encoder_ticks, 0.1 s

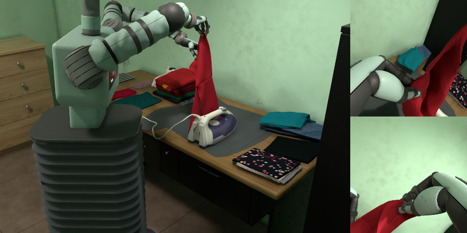R joints 125 5 -84 75 -144 53 -101, 426 328 465, 29 44 -85, 69 52 50, 0, tips 13 36 105, 19 45 106, 3 42 105. L joints 114 124 -125 122 126 -29 51, 405 376 344, 19 -78 -60, -90 -38 21, 0, tips 15 -32 105, 18 -42 106, 3 -39 105. Torso joints 292. Camera 331 -1213 788, -2 91 -42, 100 2 -1
3472,2110,1091,2902,406,2650,894,0,13,36,105,19,45,106,3,42,105,3349,3463,628,3441,3486,1716,2633,0,15,-32,105,18,-42,106,3,-39,105,292

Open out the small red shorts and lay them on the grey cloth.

3472,2110,1091,2903,405,2650,895,0,20,80,74,14,12,85,4,28,96,3348,3463,628,3441,3485,1716,2633,0,13,-26,104,18,-53,106,3,-55,106,292
